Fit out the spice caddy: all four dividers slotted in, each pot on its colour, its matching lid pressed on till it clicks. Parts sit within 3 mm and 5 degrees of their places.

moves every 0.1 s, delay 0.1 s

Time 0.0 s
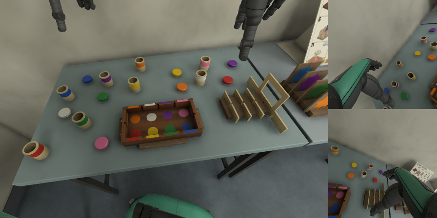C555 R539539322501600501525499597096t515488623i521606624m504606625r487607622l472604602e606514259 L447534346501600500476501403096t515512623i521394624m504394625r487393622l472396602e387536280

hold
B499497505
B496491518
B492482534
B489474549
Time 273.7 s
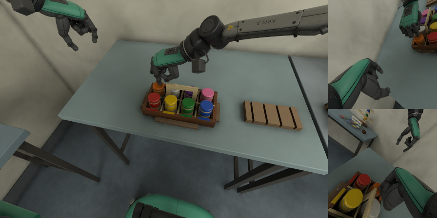C555 R494586340480598505405480524000t521544580i517547624m506543575r490541566l478539560e579513278 L436558358488598513424500435031t515484625i515422626m507456574r490459566l479461560e379530269

R499487495502503499500
R497479489504507498500
R494485473507510498500i500502501
R491498462508511498500
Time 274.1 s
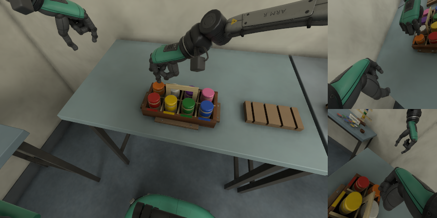C555 R493581337482598508406481528000t521544580i517547624m506543575r490541566l478539560e580506274 L436558358488598513424500435031t515484625i515422626m507456574r490459566l479461560e379530268

R494510469506510498500i500501500
R497517483504507498500
R499516494i500499500
R500511499
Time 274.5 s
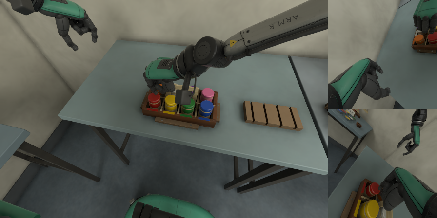C555 R491584326487597520410480540000t521544580i517548624m506543575r490541566l478539560e574491270 L436558358488598513424500435031t515484625i515422626m507456574r490459566l479461560e380530269

R501509500i499502501
R501511500i500501501
R501511500
hold
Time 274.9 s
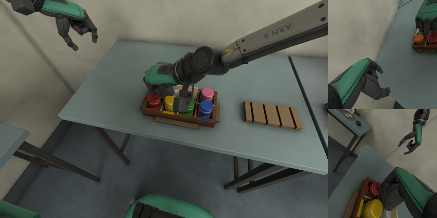C555 R491586326487597521411479540000t521544580i517547624m506543575r490541566l478539560e573492271 L436558358488598514424500435031t515484625i515422626m507456574r490459566l479461560e379530269

Ri500499500
hold
R501510500
R501503500i499502501
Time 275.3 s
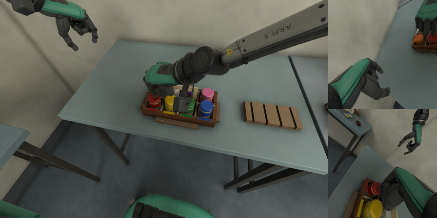C555 R491586326486597521411479540000t521544580i517546624m506543575r490541566l478539560e574493271 L436558358488598513424500435031t515484625i515422626m507456574r490459566l479461560e379530269

R502497499i499503501
R510493497502500498500
R518490495505501497500
R523491493506502497500i500499500
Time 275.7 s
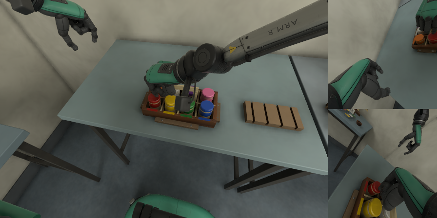C555 R493585324488597522410480540000t521544580i517548625m506543575r490541566l478539560e574490268 L436558358488598513424500435031t515484625i515422626m507456574r490459566l479461560e380530268

R523495493506501497500i500499500
R520503494505501497500e504491491
R515510496504501498500e499496497
R507511498e498501502
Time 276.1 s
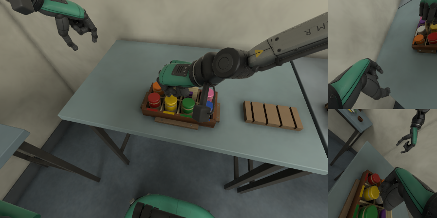C555 R502583322493595530410480540000t521544580i517547624m506543575r490541566l478539560e577484263 L436558358488598513424500435031t515484625i515422626m507456574r490459566l479461560e379530268

R502510499e498504504
R500508499e498504504
R501510499e498505505
R501510500i500502501e498505505
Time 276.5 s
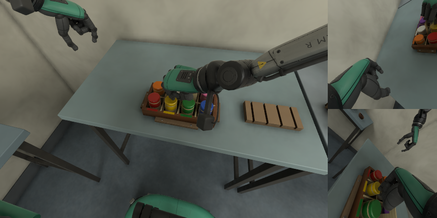C555 R504586322493594533411480540000t521544580i517546624m506543575r490541566l478539560e577485264 L436558358488598513424500435031t515484625i515422626m507456574r490459566l479461560e380530269

R501510500499500499500e499504504
Ri500503501e498504504
hold
R501510499i499503501
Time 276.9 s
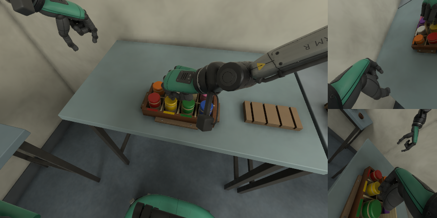C555 R504586322493594534411479540000t521544580i518547624m506543575r490541566l478539560e577485265 L436558358488598514424500435031t515484625i515422626m507456574r490459566l479461560e380530269

R501509499
R501503500
R502497500i499503501
R509493498
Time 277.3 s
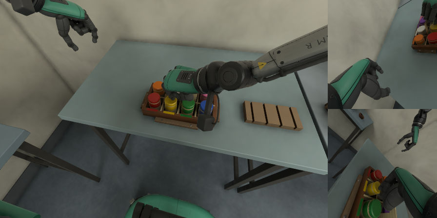C555 R504586322493594533411480540000t521544580i517548625m506543575r490541566l478539560e577485264 L436558358488598513424500435031t515484625i515422626m507456574r490459566l479461560e379530269

R518490495i500501500
R524492492i500499500
R524495493i500498499
R520503495
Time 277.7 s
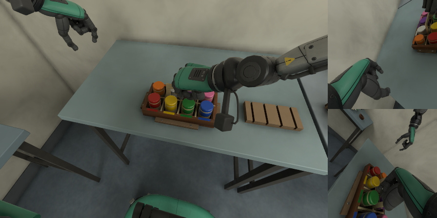C555 R512583319494594533411480540000t521544580i517549625m506543575r490541566l478539560e584484259 L436558358488598513424500435031t515484625i515422626m507456574r490459566l479461560e379530268

R515510497i500499500
R508511498i500499500
R502509499i500499500
R500508500i500499500
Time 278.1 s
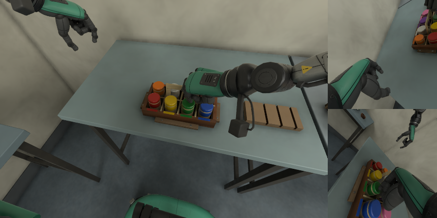C555 R518586318493594533411480540000t521544580i517548625m506543575r490541566l478539560e591487257 L436558358488598513424500435031t515484625i515422626m507456574r490459566l479461560e379530268

R500510499
R501510499
Ri500501500
Ri500502501
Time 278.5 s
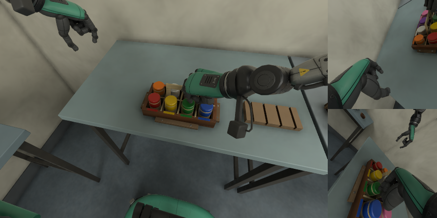C555 R518586319493594534411479540000t521544580i517547624m506543575r490541566l478539560e592488258 L436558358488598514424500435031t515484625i515422626m507456574r490459566l479461560e380530269

hold
R500508499
R500503499
R502496499498500499500
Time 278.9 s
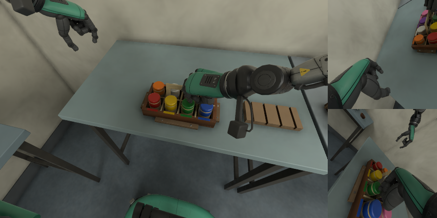C555 R518586319493594533411479540000t521544580i517548625m506543575r490541566l478539560e592488258 L436558358488598513424500435031t515484625i515422626m507456574r490459566l479461560e380530269

R510492498496499500500
R519490497495499502500
R524492495494499503500i499500500
R525496495494498503500
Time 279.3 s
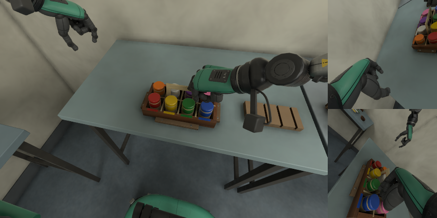C555 R523583317492596528411481540000t521544580i517548625m506543575r490541566l478539560e598489253 L436558358488598513424500435031t515484625i515422626m507456574r490459566l479461560e380530268

R521503496494498502500
R515509497495499502500
R508510499
R503509500499500500500
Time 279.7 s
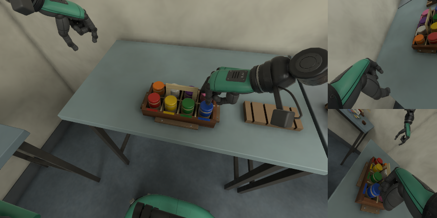C555 R531585315488597520410480540000t521544580i517548625m506543575r490541566l478539560e608497247 L436558358488598513424500435031t515484625i515422626m507456574r490459566l479461560e379530268

R500508500
R500510499
R500510499
Ri500501500
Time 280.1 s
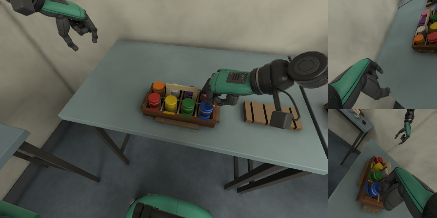C555 R532586316487597520411480540000t521544580i517547624m506543575r490541566l478539560e609500248 L436558358488598514424500435031t515484625i515422626m507456574r490459566l479461560e380530269

hold
hold
R500503499i500502501
R502496499i499503501
